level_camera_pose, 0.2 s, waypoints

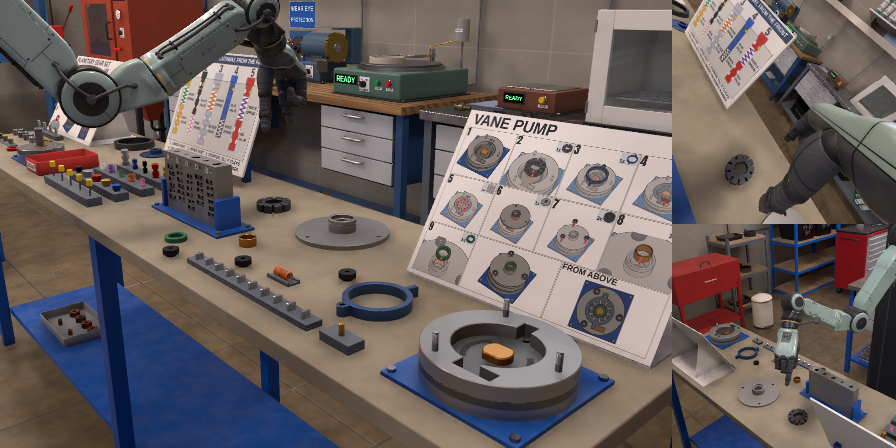R -121 222 1394, 0 100 -1, 36 1 93, 67, tips 20 -4 149, 20 112 152, 8 53 90, -13 48 80. Base. Camera 430, 0 31 95, 100 0 0
R470556599500600499536501593067t500500500i500500500m500500500r500500500 B500500500

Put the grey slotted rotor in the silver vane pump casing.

R469562600500600500520500598065t500503500i500506498
